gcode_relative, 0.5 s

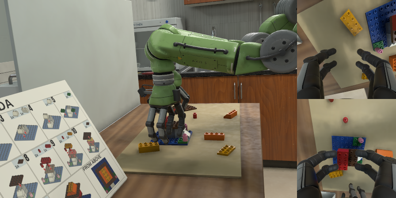R 545 -1 92, 2 -1 -100, -99 -17 -2, 39, tips 18 -28 130, 18 27 130, -18 27 130, -18 -28 130. L 502 173 75, 0 0 -100, -31 -95 0, 51, tips 19 33 146, 18 -33 146, -18 -33 147, -18 33 147. Base. Camera 234 1015 366, 35 -92 -20, -94 -34 -8

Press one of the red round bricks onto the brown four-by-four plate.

T1 G91 G1 X-41.9 Y-101.8 Z-1.7 A0.1 B0.5 C21.6 S39.4
T2 G91 G1 X8.3 Y-51.6 Z23.9 A-0.1 B0.0 C-2.5 S51.2
